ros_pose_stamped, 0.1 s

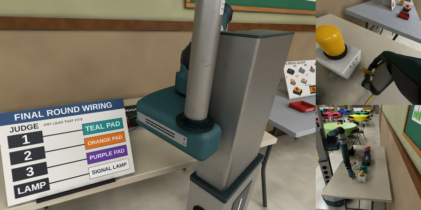R 286 -442 29, 47 13 -87, -32 -89 -31, 1, tips 18 34 106, 19 57 107, 6 45 62. Base. Camera -287 526 583, 64 -65 -41, -70 -71 4
pose: {position: {x: 0.2863, y: -0.4420, z: 0.0293}, orientation: {x: -0.946, y: 0.199, z: -0.227, w: 0.116}}
gripper: {position: 0.0014}
thumb: {thumb_x: 0.0176, thumb_y: 0.0345, thumb_z: 0.1056}
index: {index_x: 0.0187, index_y: 0.0568, index_z: 0.1069}
middle: {middle_x: 0.0064, middle_y: 0.0449, middle_z: 0.0624}
base: {forward: 0.0000, left: 0.0000, turn_left: 0.000}

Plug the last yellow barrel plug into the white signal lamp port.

pose: {position: {x: 0.2978, y: -0.4470, z: 0.0292}, orientation: {x: -0.947, y: 0.196, z: -0.229, w: 0.114}}
gripper: {position: 0.0000}
thumb: {thumb_x: 0.0209, thumb_y: 0.0504, thumb_z: 0.0980}
index: {index_x: 0.0225, index_y: 0.0394, index_z: 0.0949}
middle: {middle_x: 0.0064, middle_y: 0.0449, middle_z: 0.0623}
base: {forward: 0.0001, left: 0.0000, turn_left: -0.001}
